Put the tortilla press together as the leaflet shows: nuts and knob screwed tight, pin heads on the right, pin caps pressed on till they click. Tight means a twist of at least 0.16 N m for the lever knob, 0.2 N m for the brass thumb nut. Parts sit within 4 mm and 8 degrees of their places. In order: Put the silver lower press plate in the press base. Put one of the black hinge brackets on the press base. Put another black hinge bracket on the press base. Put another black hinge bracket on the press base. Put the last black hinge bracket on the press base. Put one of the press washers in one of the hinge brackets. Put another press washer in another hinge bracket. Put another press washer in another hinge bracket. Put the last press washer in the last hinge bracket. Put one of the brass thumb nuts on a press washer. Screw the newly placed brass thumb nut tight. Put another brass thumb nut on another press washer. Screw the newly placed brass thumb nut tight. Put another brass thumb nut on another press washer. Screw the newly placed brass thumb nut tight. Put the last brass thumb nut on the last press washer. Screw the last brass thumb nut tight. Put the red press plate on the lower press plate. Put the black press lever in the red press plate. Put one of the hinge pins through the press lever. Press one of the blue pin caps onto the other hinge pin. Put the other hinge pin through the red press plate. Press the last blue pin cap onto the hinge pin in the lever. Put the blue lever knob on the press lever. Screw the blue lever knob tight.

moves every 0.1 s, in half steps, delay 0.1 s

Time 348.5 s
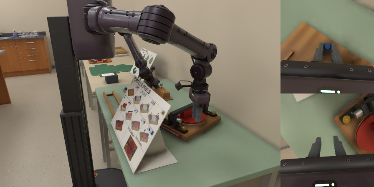C521 R557604450499600500492500600030e508502405 L530634633548571552574500432018e467519639

R496464500 L498446500
R494466499 L498432500
R498478500 L498440500
L498458500
R498500500500500500500 L500478500
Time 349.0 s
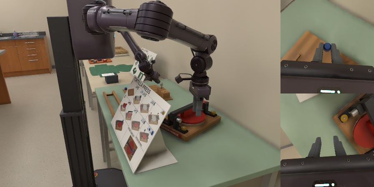C521 R557597450499600500492500600030e506500404 L530620633548571552574500432018e459512643

hold
hold
hold
hold
hold
B500499503
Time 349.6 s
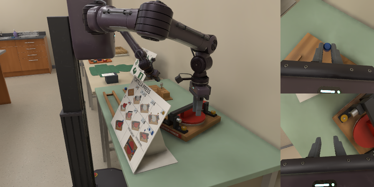C521 R557597450499600500492500600030e506500404 L531618633548571552574500432018e458511643

B499495510
B497490520
B496485531
B495480542
B494474551
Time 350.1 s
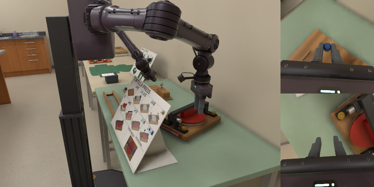C521 R561597455499600500485500599030e512500405 L521618636544571555578500438018e450512641

B493470558
B493468565
B493466571
B493463575
B493462577
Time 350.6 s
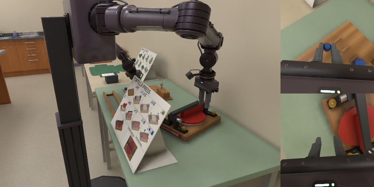C521 R572597472499600500459500591030e540500412 L484618635527571565592500462018e413512620

B492461578
B492462577
B493463574
B493465571
B493468566
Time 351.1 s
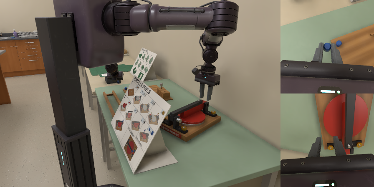C521 R578597493500600499434500575030e565500426 L448618624507571570599500490018e384512589

B494471559
B495475551
B495479542
B496484532
B497490521
